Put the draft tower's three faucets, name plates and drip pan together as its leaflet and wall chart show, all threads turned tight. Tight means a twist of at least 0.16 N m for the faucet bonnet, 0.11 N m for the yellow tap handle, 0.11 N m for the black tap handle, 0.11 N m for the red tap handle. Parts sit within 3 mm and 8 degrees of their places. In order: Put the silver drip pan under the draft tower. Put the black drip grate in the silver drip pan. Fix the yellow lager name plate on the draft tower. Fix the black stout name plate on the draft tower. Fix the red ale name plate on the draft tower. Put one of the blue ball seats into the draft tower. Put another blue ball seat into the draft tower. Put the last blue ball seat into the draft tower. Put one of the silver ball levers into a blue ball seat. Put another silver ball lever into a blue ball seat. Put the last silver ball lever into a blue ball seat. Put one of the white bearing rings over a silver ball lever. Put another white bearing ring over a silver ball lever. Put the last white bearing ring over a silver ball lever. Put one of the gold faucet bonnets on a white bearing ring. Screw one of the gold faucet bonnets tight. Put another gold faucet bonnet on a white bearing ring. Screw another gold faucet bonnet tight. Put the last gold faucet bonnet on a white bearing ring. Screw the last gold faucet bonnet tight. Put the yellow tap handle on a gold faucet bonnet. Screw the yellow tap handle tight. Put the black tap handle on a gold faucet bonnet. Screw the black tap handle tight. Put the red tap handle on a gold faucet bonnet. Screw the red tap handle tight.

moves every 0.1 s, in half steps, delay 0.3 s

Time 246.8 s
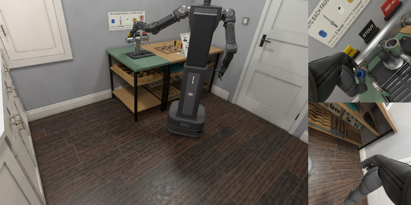C533 R707715717516598488512510599081t513490603i518589604m503590605r489590602l476588586e686611655 L452634803492600500551504414008t514476590i515447592m505463557r491465551l482466546e511588724

Lt500502500i500498500
Lt500502500i500497500
L502500501t499503500i499496500
Lt499507500i499492500m500500502r500500502l500500501
Lt499507500i499491500m500500504r500501502
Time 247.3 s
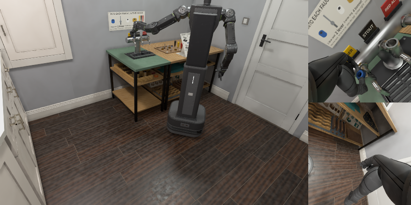C533 R707715717516598488512510599081t513490603i518589604m503590605r489590602l476588586e686611655 L452634803492600500551504414010t514477590i515446591m505463557r491465551l482466546e511588724

Li500496500m500500504r500501503l500500501
Lt500499500m500500503l500500501
Ll500500501
Li500501500r500500502l500500501
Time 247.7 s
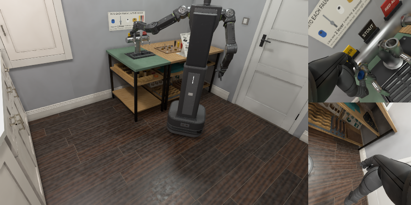C533 R707715717516598488512510599081t513490603i518589604m503590605r489590602l476588586e686611655 L452634803493600500551503414020t513484590i514439591m505463559r491466552l481466547e511588724

L502492501
L502482501l501500501
L503472499
L503466499
L503468499l500501501
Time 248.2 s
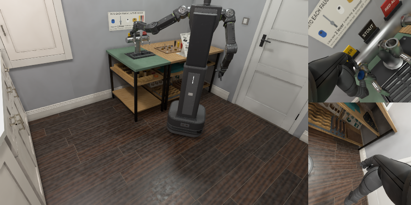C533 R707715717516598488512510599081t513490603i518589604m503590605r490590602l476588586e686611655 L452634803492600500551503414019t513483590i514438591m505463562r491467555l481466548e511588724

hold
hold
hold
hold
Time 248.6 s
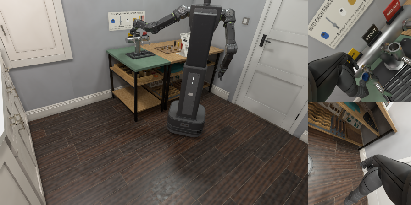C533 R707715717516598488512510599081t513490603i518589604m503590605r489590602l476588586e686611655 L452629803492600500551504414019t513482590i514439591m505463562r491467555l482466549e510587724

L514490504500508500500
L530480509500516500500
L560472521498524499500e497492486
L585470530499528497500
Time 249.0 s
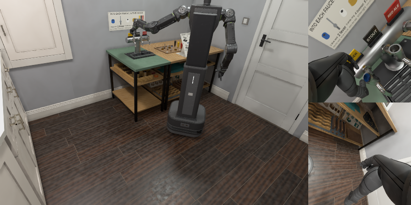C533 R707715717516598488512510599081t513490603i518589604m503590605r489590602l476588586e686611655 L452628804492600500551503414019t513482590i514439591m505463562r491467555l482467550e510587724

L593474533499534497500
L588482532499538497500
L581492530499544497500
L577502527499546497500
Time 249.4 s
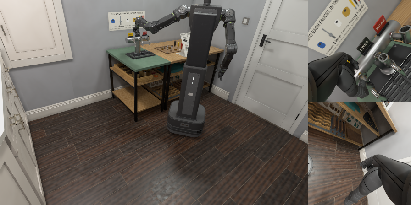C533 R707715717516598488512510599081t513490603i518589604m503590605r489590602l476588586e686611655 L462624807493600500539503408019t513482590i514439591m505463562r491467555l482467550e510586722

L582512531500548496500
L590520533499548494500
L601528538499548494500
L609536540499546497500
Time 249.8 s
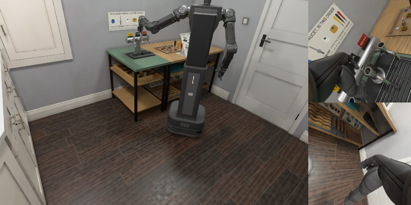C533 R707714717516598488512510599081t513490603i518589604m503590605r489590602l476588586e686611655 L477623813494600501511502401019t513482590i514439591m505463562r491467555l482467550e510586722

L615544542499546497500
L620548542500544496500
L620552542500540496500
L620554542500538496500
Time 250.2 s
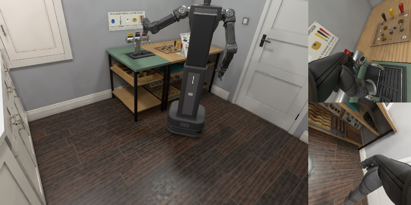C533 R707715717516598488512510599081t513490603i518589604m503590605r489590602l476588586e686611655 L492628819496600502488501401019t513482590i514439591m505463562r491467555l482467550e511587724

L617556543499536497500
L617558543499534497500
L617560543501532498500
L617560543502532497500
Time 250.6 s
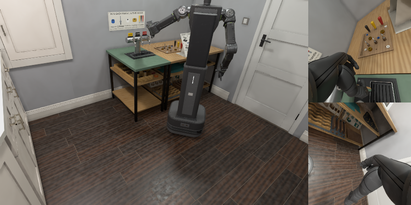C533 R707714717516598488512510599081t513490603i518589604m503590605r489590602l476588586e686611655 L511637826498600502465501406019t513482590i514439591m505463562r491467555l482467550e512590730

L614558541502530497500
L609556538501526498500
L599552534501524498500
L590548530501524498500
